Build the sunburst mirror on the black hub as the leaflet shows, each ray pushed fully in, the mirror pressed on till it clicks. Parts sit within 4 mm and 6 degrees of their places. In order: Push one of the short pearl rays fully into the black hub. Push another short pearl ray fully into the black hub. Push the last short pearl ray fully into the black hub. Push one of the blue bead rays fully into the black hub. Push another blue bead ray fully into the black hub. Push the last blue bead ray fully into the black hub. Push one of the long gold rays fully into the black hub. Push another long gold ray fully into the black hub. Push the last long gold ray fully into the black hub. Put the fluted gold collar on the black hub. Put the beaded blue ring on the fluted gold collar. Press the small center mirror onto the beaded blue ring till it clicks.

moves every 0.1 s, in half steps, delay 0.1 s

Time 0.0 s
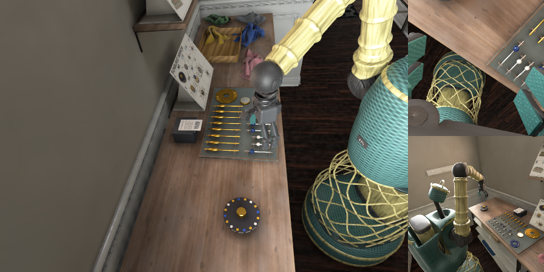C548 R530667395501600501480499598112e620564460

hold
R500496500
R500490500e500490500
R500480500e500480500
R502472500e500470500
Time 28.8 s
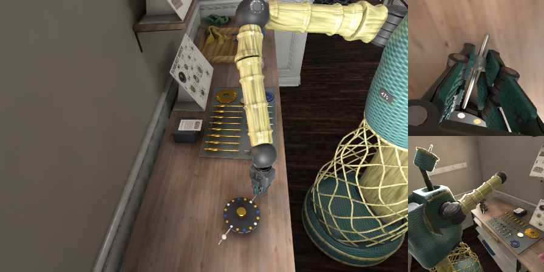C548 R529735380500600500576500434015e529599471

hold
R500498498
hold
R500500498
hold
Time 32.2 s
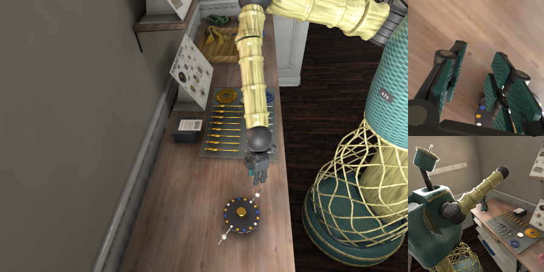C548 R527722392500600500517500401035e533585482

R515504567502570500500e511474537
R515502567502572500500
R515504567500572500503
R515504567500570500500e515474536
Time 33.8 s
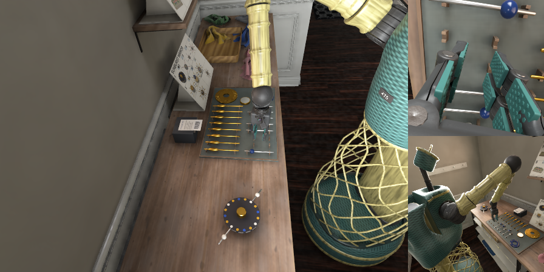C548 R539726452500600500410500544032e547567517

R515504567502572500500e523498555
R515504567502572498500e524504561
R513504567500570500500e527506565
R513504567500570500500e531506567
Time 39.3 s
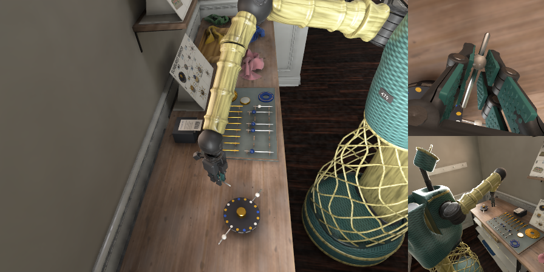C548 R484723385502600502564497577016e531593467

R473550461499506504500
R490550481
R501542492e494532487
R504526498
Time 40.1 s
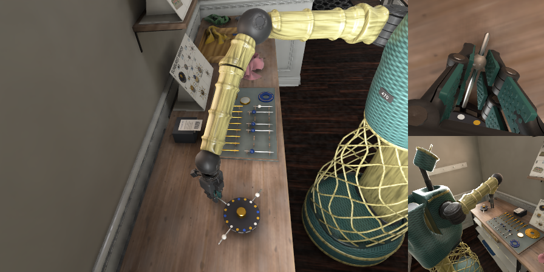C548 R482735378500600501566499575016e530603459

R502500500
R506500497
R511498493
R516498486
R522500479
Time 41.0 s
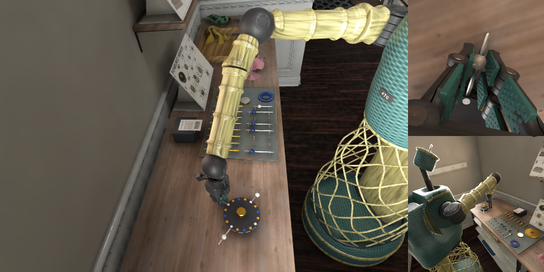C548 R488735372500600501566499575016e531601454

R505498495
hold
R502500498
hold
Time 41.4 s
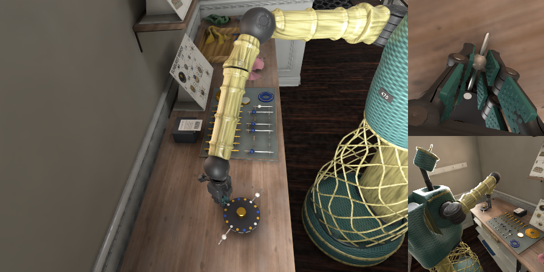C548 R489735372500600501566499575016e531600454

hold
R502498498500502498514
hold
R502500498500500500500
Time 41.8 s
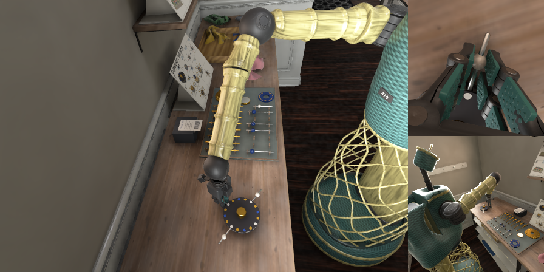C548 R489735372501600501566499575027e531601454

hold
R500494500
R500486502e499496508
R500468502e502482516
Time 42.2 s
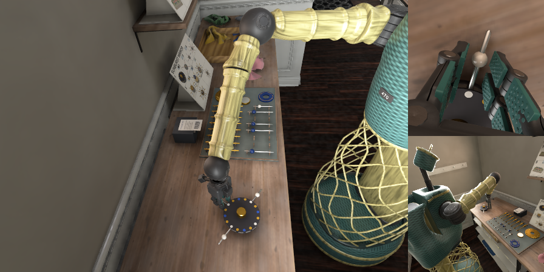C548 R489734371501600501566499575030e531600454

R502446504e506464517
R506440515500498500500e508454527
R517458536500496500500e505456542
R528476565500492500500e504458560
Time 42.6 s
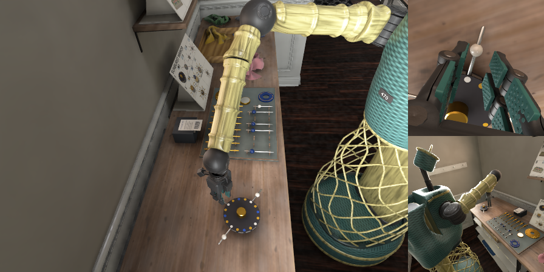C548 R490724374500600501565499576030e533591461

R540494594500488500500e506458576
R549504613500488498505e507460588
R552506620500486498500e510464592
R552506620502486500500e514466591
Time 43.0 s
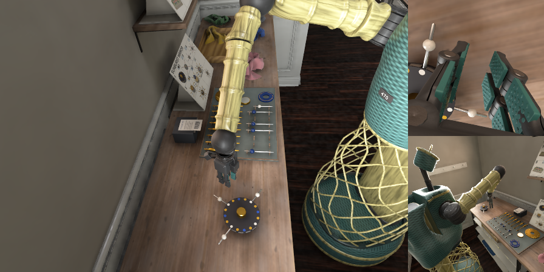C548 R500722395500600500559500581035e534582479

R554508622502486500500e518468590
R554506622500486498500e522470592
R554506624502484498500e524474594
R552506622502484498503e526478591
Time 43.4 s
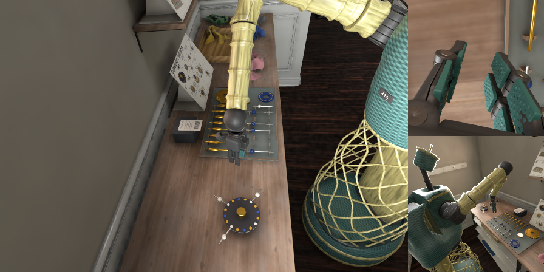C548 R511724422500600500549500587035e539575499

R554508624502486498500e530480593
R554506622502486500497e536482592
R554506624502486500500e540486594
R552506622502486498500e542490593
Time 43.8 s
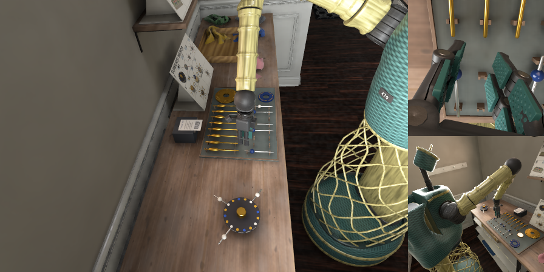C548 R523725450500600500539500592033e547571521

R552506622502486498500e548490595
R552508622502486500500e555492596
R552506622502486500500e561494595
R552506622502486500500e567494594
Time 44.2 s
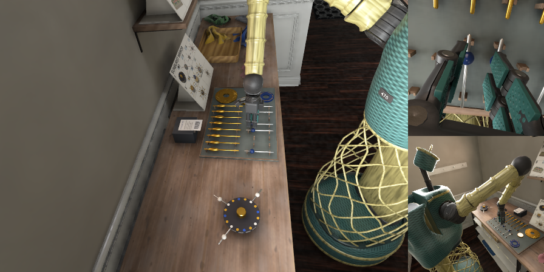C548 R535727476500600500528500596032e560569543

R552506622502486500500e572494590
R548506611502488500500e568494574
R540504594504488499500e558492557
R527502567504492499500
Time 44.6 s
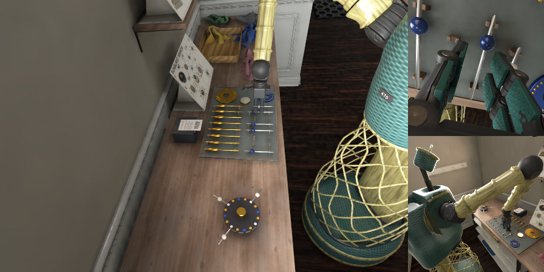C548 R547728501500600499519501598032e575568561

R515502538
R504500518504498499500
hold
hold
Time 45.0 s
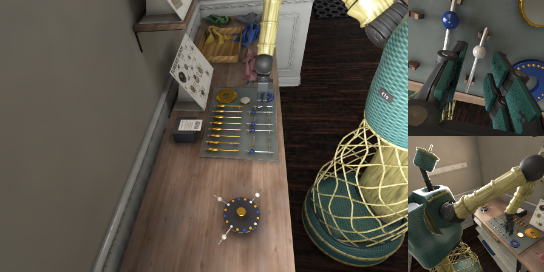C548 R549728509500600500515500599032e578567563

hold
R500506500
R500514500
R500526500
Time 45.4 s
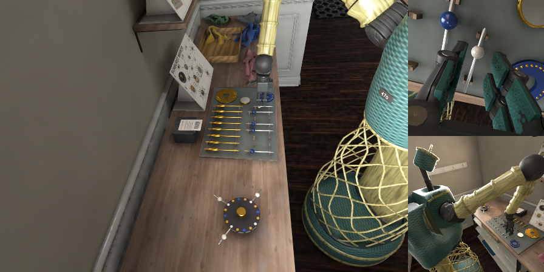C548 R550729509500600501515499599032e577568563

R500536500
R500530500e487532508
R500518500
R502506498
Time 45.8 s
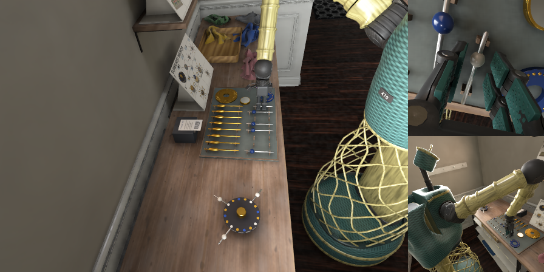C548 R549736509500600501515499599032e574574564

hold
R500498498
hold
R500500500500500500468
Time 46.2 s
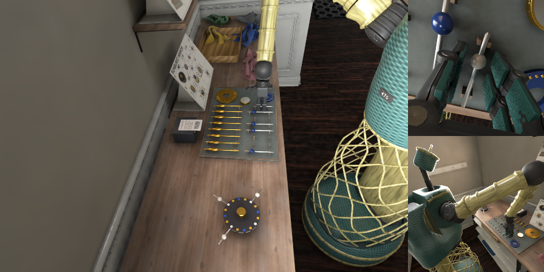C548 R549736509500600501515499599032e574574564

hold
hold
hold
hold
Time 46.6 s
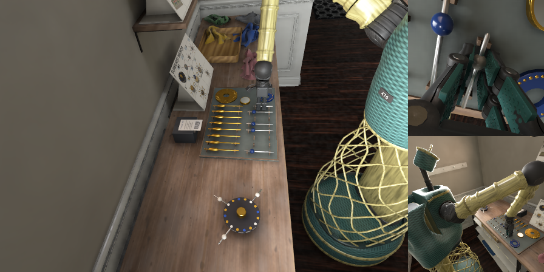C548 R549737509500600501515499599015e574574564

hold
R500490500
R500478500
R502456498
R501438492500498500500
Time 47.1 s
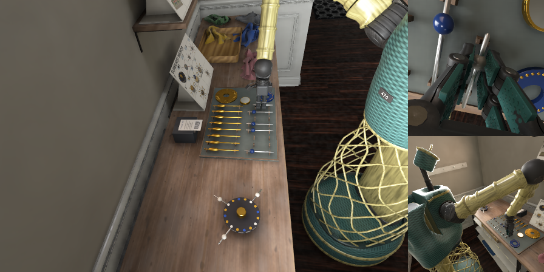C548 R549731509500600500515500599015e576570563

R499440474500490498500e520452483
R496454452500482498500
R492476422500468500500
R491492394500456500500e434492426
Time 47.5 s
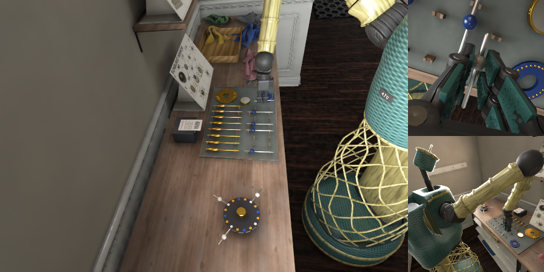C548 R548721499500600500500500600015e575561556

R491498378500450500500e424502411
R489500370498448500500e425502401
R491500368498446500500e430504392
R491500368498444500500e437504389
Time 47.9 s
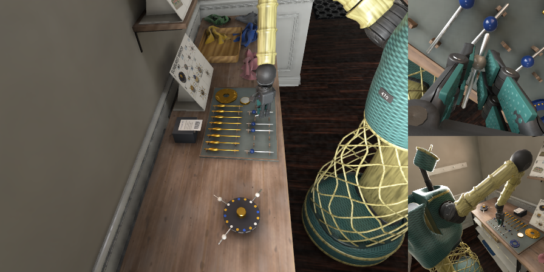C548 R546721471500600501462499592015e558561532

R489500368498446498500e446506392
R487500367498446498500e452510391
R489500366498444500500e457512399
R489498366496444501500e463516402
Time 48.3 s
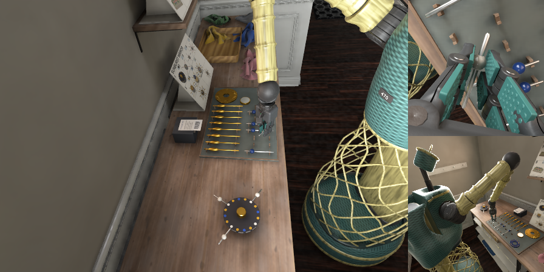C548 R544721443501600502427499568015e547563507

R487498369498446500500e469518403
R489500368498446500500e472526409
R489500368498446500500e473532419
R487500369498446500500e475534418
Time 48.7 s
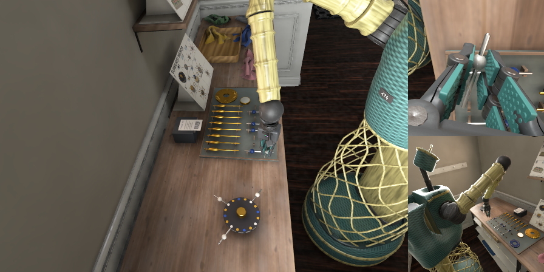C548 R541721414500600501406500533015e541568486

R487500371498446500500e480538420
R489500368498446500500e482542422
R489500368498446500500e484544421
R487498371498446500500e488546421
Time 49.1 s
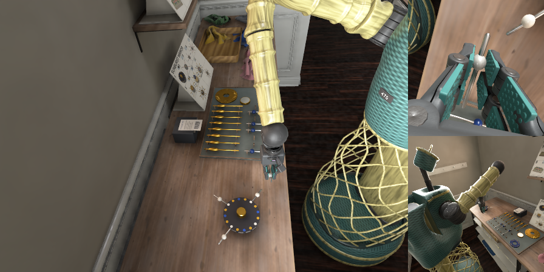C548 R539721385501600501400501491015e536578468

R487500371498446500500e492548420
R487500371498446500500e494552420
R487500369498446502500e498554420
R488502373498446502500e502556419
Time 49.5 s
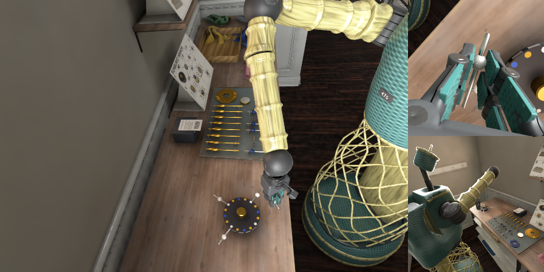C548 R536721356501600501412501452015e535589450

R489510384498452500500e504560423
R489520399498458500500e507558429
R493538428498470502500e507556443
R495550460498484502500
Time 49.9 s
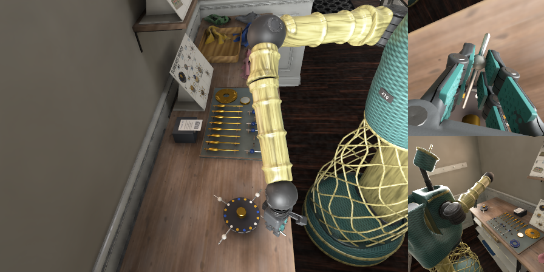C548 R534726334501600502432502427015e536603434

R492548487498492502500
R488540504
R491524507
R495510507
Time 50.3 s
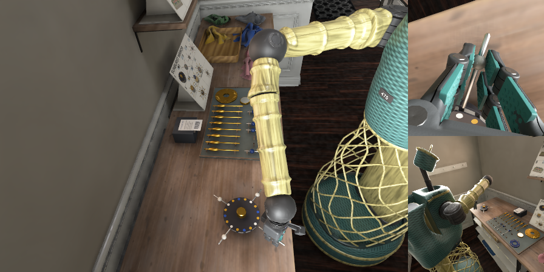C548 R533735333500600501435501424015e536609431

R497502504
hold
R500500500
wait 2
R498500500
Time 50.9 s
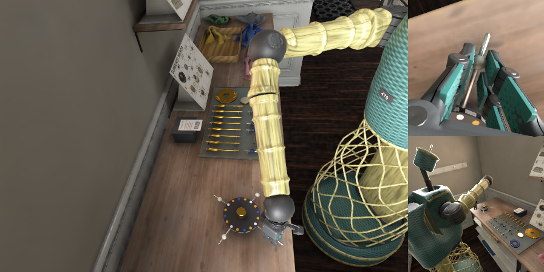C548 R532735333500600501434501424015e536609431

R496500502
R491498509
R484498514
R478500519
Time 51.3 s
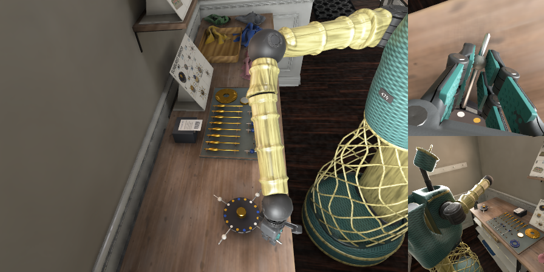C548 R530735335500600501434501425016e536608433

R475500523e489506528
R477500521e491504525
R482500516
R489498509
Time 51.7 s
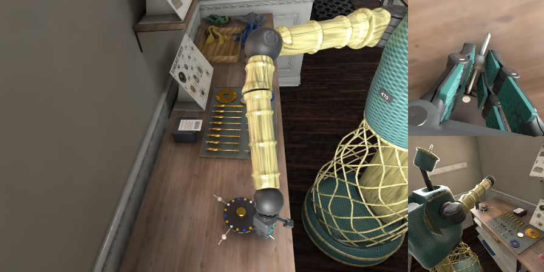C548 R525735339500600501434501424015e534609438

hold
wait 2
R498500502
hold
hold
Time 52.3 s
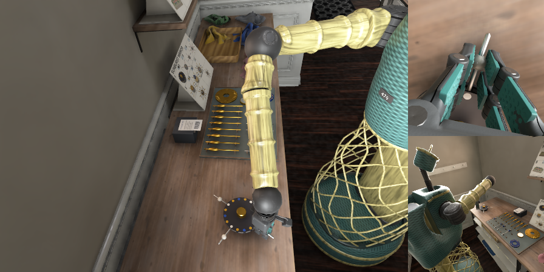C548 R525735339500600501435501424015e534609438

R496500502500500500514
hold
hold
hold
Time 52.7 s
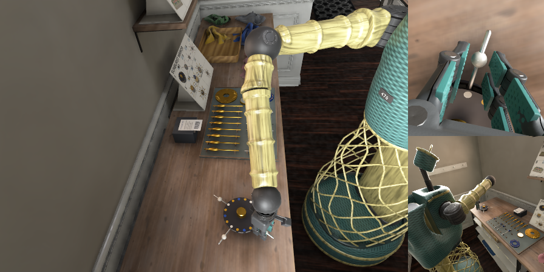C548 R525735340500600501435501424030e534609438

R502494498
R502484498
R500466502500502500500
R501446504e500466518
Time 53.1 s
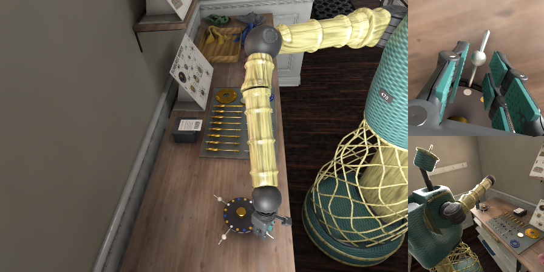C548 R525731340500600501434501425030e534606439

R504442512500510500500e501458524
R504458530500524500500e500460528
R506480550500540500500e499460536
R507498570500556500500e500456544
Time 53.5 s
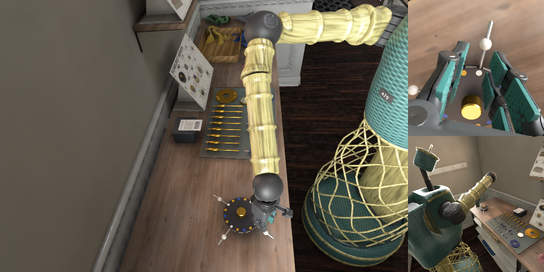C548 R526722346500600500422500438030e534597445

R508504582500566500500e500458546
R511506589500570498500e502456550
R512506591500572498500e506454544
R511506589502572500500e507456541
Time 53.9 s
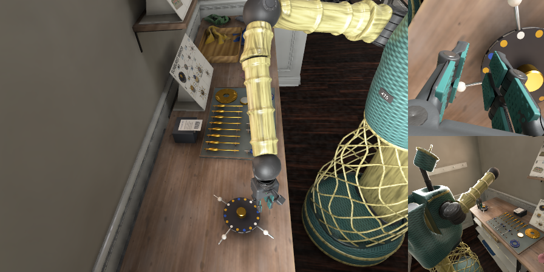C548 R528723365500600500401500486030e535587456

R511506587502572500500e509458539
R512508591502574500500e511458537
R509506590500572500500
R509506590500572498500
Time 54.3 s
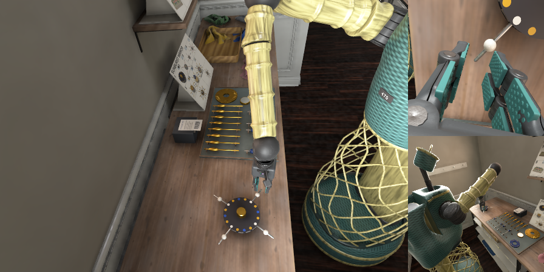C548 R530725385499600500409499541030e537576464

R511508589502572498500e515460526
R511508589502572500500e517460520
R509506590502572500500e518458516
R509506590502574500500e520460512
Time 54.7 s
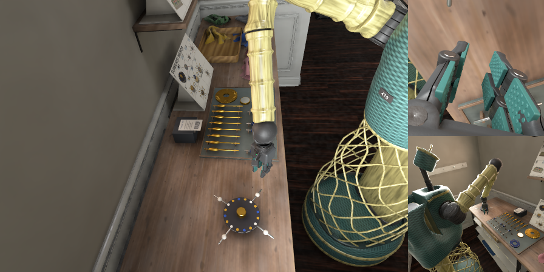C548 R533727405500600500444500583030e541567469

R511506589500574500500e521462507
R511506587500570500500e520464501
R510506581502566500500e520470495
R509506567502556498500e515478492
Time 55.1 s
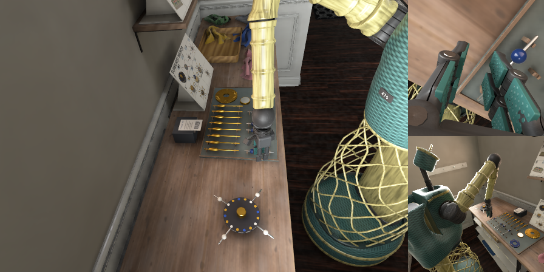C548 R535728425500600500495500600030e546559469

R506502550502538500500e511484493
R504502528502522500500e505490495
R502502512500510500500e501498496
Re500498498
